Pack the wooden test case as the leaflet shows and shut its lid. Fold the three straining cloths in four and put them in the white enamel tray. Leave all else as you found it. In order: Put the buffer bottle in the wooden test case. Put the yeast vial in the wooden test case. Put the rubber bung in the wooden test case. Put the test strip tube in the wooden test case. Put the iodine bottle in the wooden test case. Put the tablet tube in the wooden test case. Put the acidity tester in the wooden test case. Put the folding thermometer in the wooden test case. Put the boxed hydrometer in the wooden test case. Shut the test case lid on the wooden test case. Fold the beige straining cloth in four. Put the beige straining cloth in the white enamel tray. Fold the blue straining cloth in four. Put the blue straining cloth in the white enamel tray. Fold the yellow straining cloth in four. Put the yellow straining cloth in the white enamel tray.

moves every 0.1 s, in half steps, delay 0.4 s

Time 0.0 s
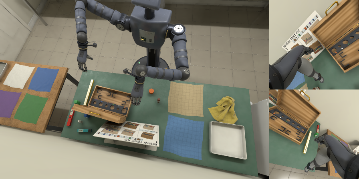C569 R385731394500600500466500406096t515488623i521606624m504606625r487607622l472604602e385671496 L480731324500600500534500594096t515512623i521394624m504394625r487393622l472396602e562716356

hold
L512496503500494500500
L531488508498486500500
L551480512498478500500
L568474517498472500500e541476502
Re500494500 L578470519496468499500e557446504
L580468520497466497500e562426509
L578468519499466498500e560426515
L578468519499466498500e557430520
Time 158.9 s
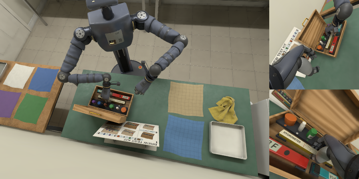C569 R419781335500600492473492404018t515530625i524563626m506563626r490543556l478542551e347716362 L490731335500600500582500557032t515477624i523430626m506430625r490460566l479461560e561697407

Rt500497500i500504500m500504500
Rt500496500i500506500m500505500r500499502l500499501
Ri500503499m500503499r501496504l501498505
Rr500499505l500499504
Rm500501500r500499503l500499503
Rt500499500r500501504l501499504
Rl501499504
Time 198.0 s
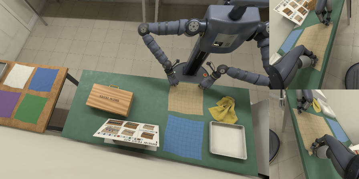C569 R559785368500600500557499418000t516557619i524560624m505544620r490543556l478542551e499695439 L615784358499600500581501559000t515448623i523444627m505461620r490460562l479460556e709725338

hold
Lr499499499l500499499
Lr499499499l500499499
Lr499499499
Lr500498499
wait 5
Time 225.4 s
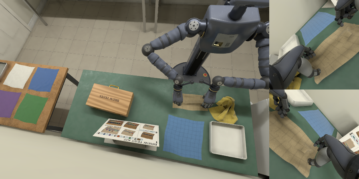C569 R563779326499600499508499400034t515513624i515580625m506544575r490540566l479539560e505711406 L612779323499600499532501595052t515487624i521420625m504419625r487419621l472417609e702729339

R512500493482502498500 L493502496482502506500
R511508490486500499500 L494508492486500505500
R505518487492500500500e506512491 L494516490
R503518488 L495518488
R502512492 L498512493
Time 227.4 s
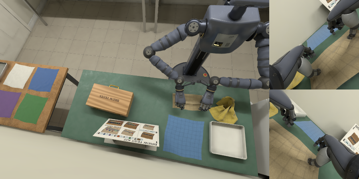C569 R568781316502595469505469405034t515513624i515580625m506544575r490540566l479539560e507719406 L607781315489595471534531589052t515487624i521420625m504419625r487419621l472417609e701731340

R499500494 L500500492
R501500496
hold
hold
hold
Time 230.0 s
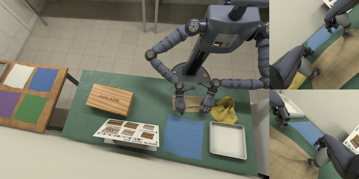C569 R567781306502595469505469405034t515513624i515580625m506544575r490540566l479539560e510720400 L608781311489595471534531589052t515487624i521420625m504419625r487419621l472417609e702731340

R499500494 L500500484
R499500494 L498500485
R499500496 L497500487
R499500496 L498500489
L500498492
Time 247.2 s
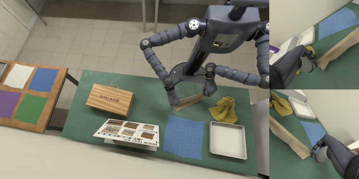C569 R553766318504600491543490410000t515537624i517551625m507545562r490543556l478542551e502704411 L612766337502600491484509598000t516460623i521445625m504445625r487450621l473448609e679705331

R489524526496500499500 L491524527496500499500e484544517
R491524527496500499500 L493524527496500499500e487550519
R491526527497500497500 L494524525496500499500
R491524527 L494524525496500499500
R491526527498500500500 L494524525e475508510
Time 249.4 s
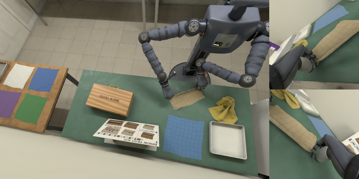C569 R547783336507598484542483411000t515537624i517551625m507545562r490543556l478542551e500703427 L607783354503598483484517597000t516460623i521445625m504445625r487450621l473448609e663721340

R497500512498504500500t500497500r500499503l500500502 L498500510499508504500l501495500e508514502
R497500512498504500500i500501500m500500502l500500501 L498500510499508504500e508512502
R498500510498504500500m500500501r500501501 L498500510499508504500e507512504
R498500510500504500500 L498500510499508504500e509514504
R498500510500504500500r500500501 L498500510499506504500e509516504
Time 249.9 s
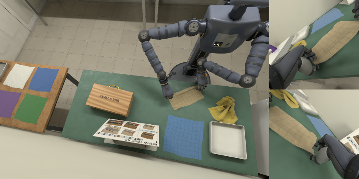C569 R546783338507598483539481410013t515527625i515566625m506544573r490540564l479539558e499702430 L607783357499599483490517598024t515472624i521434625m504433625r488436621l472433610e665724341

R498500510498504500500 L498500510501506502500e507514504
R498500510499504498500 L498500510501506502500e510512502
R498500510 L498500508499506504500e509512504
R498500508500502500500 L501500506500506502500e509512504
L501500504500504502500e509514504
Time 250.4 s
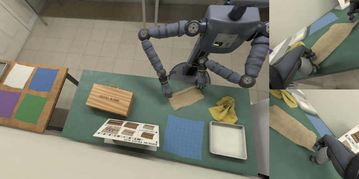C569 R545783341507598481535480409015t515526625i515567625m506544574r490540566l479539559e499701433 L606783359494598482496518598026t515473624i521433625m504433625r487432622l473430610e668728342

R500500502500502500500
hold
hold
L500500502
R501498502t500496500i500504500 L500496500t500505500i500495500m500495500r500495500l500495500
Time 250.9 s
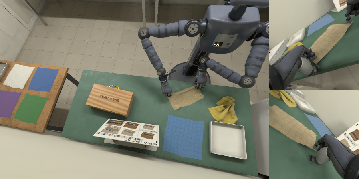C569 R545783343507598481533479408015t515526625i515567625m506544574r490540566l479539559e499700435 L605783361491598483501517598026t515473624i521433625m504433625r487432622l473430610e670731343

R497492514t500488500i500512500 L500484500t500514500i500487500m500487500r500487500l500488500e488474491
R494484523t500480500i500520500 L500468500t500521500i500479500m500480500r500484501l500483500e482452481
R498464518500502500500t500480500i500520500 L499458496502506500500t500521500i500480500m500480500r500482500l501484498e498462483
R505450505500506498500 L497458487502512500500r500486499l501491498e520482484
R513462499503516497500 L498472473504518501500r500492499l500494498e535482482
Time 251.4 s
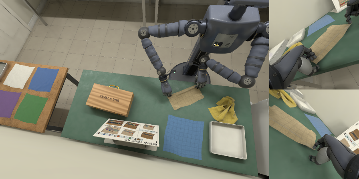C569 R545782344507598481532479408018t515524625i515570626m506544574r490540566l479539559e499700435 L605782361491598483501517598031t515476624i521430625m504430625r487429622l472427610e670731343

R519482498505524495500 L498486465506522501500e545470476
R523490497506528493500 L494490464506526501500
R523492499504530491500 L494490466505528503500
R522492501504530491500 L494490464505526503500
R523490499506528493500 L496490464506526501500
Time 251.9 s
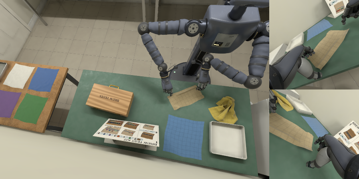C569 R546774347507598481524480405051t515502625i515592626m506544574r490540566l479539559e499694440 L604773358489598486511515598077t515499624i521408626m504407625r487407621l473408608e672723338

R523492499506528493500 L496490464506526501500
R523492499506528493500 L494490464505526503500e548466489
R523492499506528493500 L494490464505526503500e546464491
R523492499504528493500 L494490466505528503500
R523494499504528493500 L492494467505528503500
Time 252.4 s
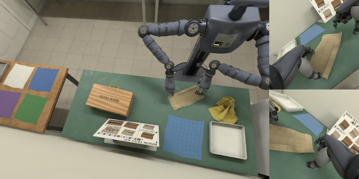C569 R552771346510598484495484401052t515501625i515592626m506544574r490540566l479539559e499698436 L603770348485599495536510593078t515500624i521407626m504407625r487407621l472405607e686713332

R525498500504530493500 L489498470506526501500
R525500500503530495500 L484500473506526501500
R525502500501528494500e512536458 L481504475506526501500
R527506500499528494500 L481506477506526501500
R527506500499530494500 L480506479506526501500
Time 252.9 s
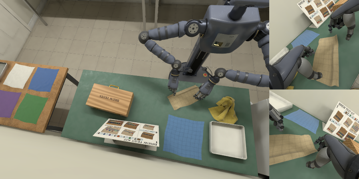C569 R558769346513598485467490406052t515501625i515592626m506544574r490540566l479539559e500705429 L600768339483598504559507581078t515500624i521407626m504407625r487407621l472405607e698705330

R526506502499530494500 L480506479506526501500e484472496
R527506500499528494500 L480508479506526499500
R527506500499528496500 L480506479506526499500
R527506500499530496500 L481506477506526501500
R527506500499530494500 L481506477506526501500e471490499
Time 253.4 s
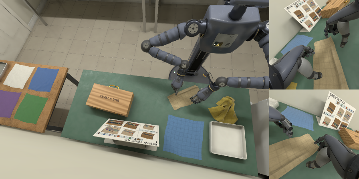C569 R566770346514597481441493419052t515501625i515592626m506544574r490540566l479539559e503716418 L595770333484598514577503563078t515500624i521407626m504407625r487407621l472405607e699700330

R527504500499528494500 L481506477506526501500e479520501
R525504500501526494500e534534463 L482506481504524501500e487540501
R521506499501522496500 L485506484504522501500e487546503
R516504500499518498500 L488504489504518501500e489536503
R510502500499514498500 L492500492502512500500
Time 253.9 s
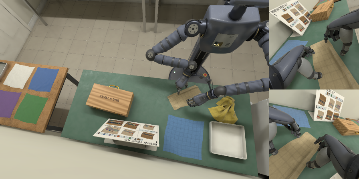C569 R573772346514596476421497439052t515501625i515592626m506544574r490540566l479539559e512730407 L590771327489597524591500542078t515500624i521407626m504407625r487407621l472405607e691692329

R506502501 L497502497500506500500
hold
hold
L500500500
Li500499500
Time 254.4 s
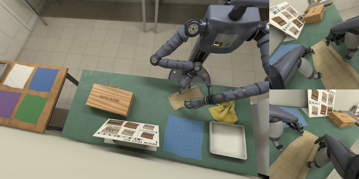C569 R577773346513596473411499454052t515501625i515592626m506544574r490540566l479539559e520737400 L586773323493596528596499527078t515500624i521407625m504407625r487407621l472405607e688702330

Lt500501500i499497500m500505499r500501500
Lt500505501i497493500m500526491r500517497l501507502
Lt500509500i495490499m501540474r501544480l503532500
Lt500510499i495491498m502539461r502547460l507553479
Lm502522462r503530452l505544455
Lr502510467l503518458
Lm500501491l500502477
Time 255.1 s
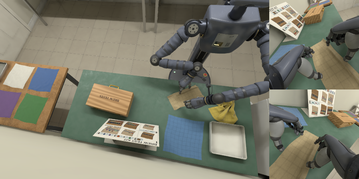C569 R577773346513596474411499454052t515501625i515592626m506544574r490540566l479539559e520737400 L586773323493596528596499527075t515504625i519401626m504426619r487419620l473412609e688702330

Lt500501500m500500497r500500496l500499493
Lt500497501i500504501l500499495
R500504500 L500506500t500488501i500512501r500500499
R500510500 L500510500t500487501
R500518500 L500516500t500496501i500501500
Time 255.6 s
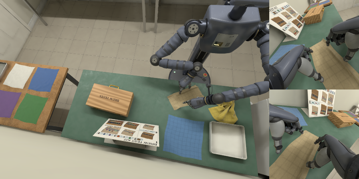C569 R577773346513596474411499454052t515501625i515592626m506544574r490540566l479539559e520737400 L586773323493596528596499527071t515512623i515396624m506456576r490460567l479462564e688702330

R500520500 L502520500t500495500i500504500m500500498r500500499l501500499
R500522498 L502522500t500500499i500501500m500500499r499500500l501500500
R502522500 L500522500t500495500i500506500m500500499r500500499l500500499
R502522500500500498500 L500522500t500492500i500508500m500500497r500500497l500500497
R500520498 L500520500500502502500t500498500i500499500m500500501r500500501l500500501
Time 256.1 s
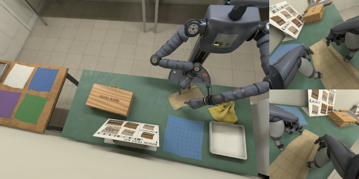C569 R577776346513596474411499454052t515501625i515592626m506544574r490540566l479539559e520738401 L586775323493596528596499527056t515502625i515405626m506456575r490460566l478461560e687704330

R500518500 L502518500t500502499i500496499
R502516500 L502516500r500500502l500500502
R500512500500502500500 L500512498
R500508500 L500510500
R500504500
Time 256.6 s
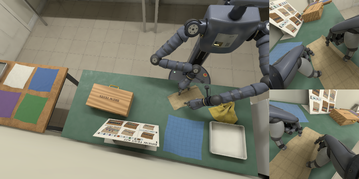C569 R578781346514596474411500454052t515501625i515592626m506544574r490540566l479539559e521740403 L587781323492596528597500526046t515495625i515411626m506456573r490460565l479461559e687709331

hold
R500500500
hold
L500500500
R500502500t500503500i500497500 L500502500
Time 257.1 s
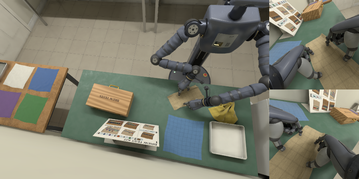C569 R578784346514596474411500454052t515501625i515592626m506544574r490540566l479539559e521741403 L587784323492596528597500526050t515498624i515409625m506456574r490460566l478461560e687711332

R502504499t500507500i500493500m500500498r500501498l500500498 L500506502
R502504499t500510500i500490500m500500497r500500497l501500497 L500506502
R500504500m500500497r500500497 L500506502
Rt500506500i500495500m500500497r500500497l501501497 L500506502
R500504500502500500500i500496500m500500497r500500497
Rm500500497r500501498 Lt500500501
Ri500498500
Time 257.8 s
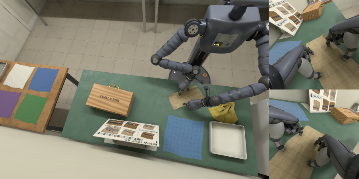C569 R578784345514595473411500454041t515508625i515584626m506544572r490540564l479539557e521741403 L587785323492596528597500526051t515498624i515409625m506456574r490460566l478461560e686711332

Rm500500501r500501500l500500501
Rt500503500i500497500r500500501l500500502 Lt500497500i500504500
Rt500508499i500493499m500500501l500500501 Lt500489500i500513500
R498506500t500509499i500492499m500500497r499501498l500501498 Li500513500
Rt499509499i500492499r499500497 L502506500t500489500i500507500
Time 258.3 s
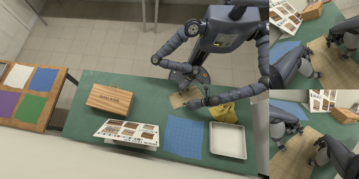C569 R578784346513596474411500454037t516511625i515581626m506544568r490541561l479540555e521741403 L586785323492596528597500526051t515498625i515409625m506456574r490460566l478461560e686711332

Rt499508499i500493499m500500497r500500497 Lt499490500i500505500
Rt499507500i500494500m500500497r500501497l500501498 Lt499498500m500500499
Rm500501498 Lt499494500i500509500m500500497r500500498l501500498
Rt499503500r500501499l500500499 Lt499493499i500510499r500500497
R499506498m500500501r500500501l501499501 Lt499491499i500509499m500500497r500500497l501500497
Rm500500503r500499502l501499502 Lt499491499i500507499m500500497r500500497
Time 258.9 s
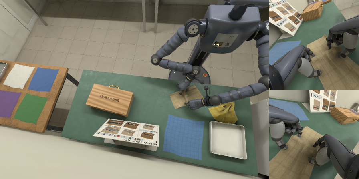C569 R578785346514596474411500454022t516521624i516572624m506544566r490541559l479541554e521741403 L587785323492596528597500526036t516489625i515421625m506456574r490460566l478461560e686711332

Rt499501500m500499504r500499503l501499503 Lm500500497r500500497l501500497
Ri499501500m500500504r500499503 Lt499496500m500500497r500500497
Rm500500503r500500503l500499502 Lm500500497r500499498l500499498
Ri500500501m500500503l500499502 Lt499497500m500500499
Rt500506499i501495499m500500501l500500501 Lt499493499i500505499m500500499
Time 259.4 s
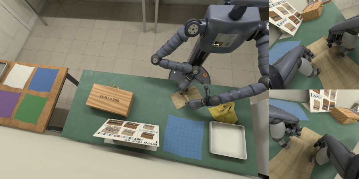C569 R578785345514596474411500454018t516524624i516568625m506544566r490542558l479541553e521741403 L587785323492596528597500526023t516482624i516432624m506456570r490460563l479461557e686711332

R498506500t500508499i501494499m500500497r500501497l500501498 Lm500499498r500499498l500499498
Ri500494499l501501498 Lt499493499i500505499
R500504500t500505499m500500497l501501498 Lt499494500i500504500m500499498r500499498
Rt499505500i500497500m500500497r500501497l500501498 Lt499496500r499499498l500499499
Rt499504500i500497500m500500497 Lt499496500i500504500l500499499
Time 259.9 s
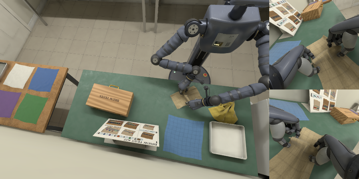C569 R578785345514596474411500454014t516526624i516566624m506544570r490541562l479540556e521741403 L587785323492596528597500526016t516478624i516437624m506456566r490460560l479460554e686711332

Rt499503500i500497500m500501498r499501497l500500498 Lt499495499i501504499m500500499r500499499
Rt499505499i500496499m500501498l500501498 Lt499494499i501505499r500499499l500500499
Rt500506499i501495499m500501499 Lt499494499i501505499
hold
Rt500504499i500496499 L500506500t499496499i500503499
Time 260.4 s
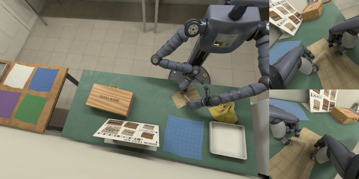C569 R578785346514596474411500454004t516533623i516560624m506544564r490543557l478541553e522741403 L587785323492596528597500526008t517472623i516442624m506455563r490458557l478458552e686711332

Rt500503499 Li500503499
Ri500497499 Lt499496499
R498504500t499501500i500498500 Li500503500
Rt499500500i500499500 L500506502i500504500
Rt499502500i500498500
Rt499503499i500497499 L502508500t500495500i501504499
Rt500504499i501496499 L502508500t500495499i501504498
Lt500494499i501505499
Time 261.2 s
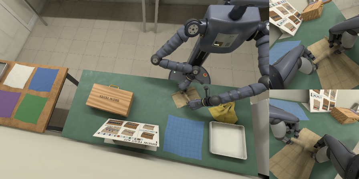C569 R578785345513596474411500454000t516538622i516555623m506545563r490543556l478542551e522741403 L586785323492596528597500526000t516466622i517447623m506455562r490457556l478458551e686712332

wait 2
Lt500493499i501506498
R500502498t499506498i500495498 L502506500t500491498i501508497
R500490498t500507498i501494498 L502496500t500490497i501509497
R498478500 L502482500t500490497i501510497
R498462500t500504499i501495499 L500464500t500493498i501508497
R501452502t499501500i499499500 L500454500t500496499i501504499
R501450502t499500500i499500500m500500501r500500501l501499501 L500450500t499496499m500500502r500500501l501500501
R500452500i500499500m500500502r500499502e495480478 L501450496r500500502l501501502
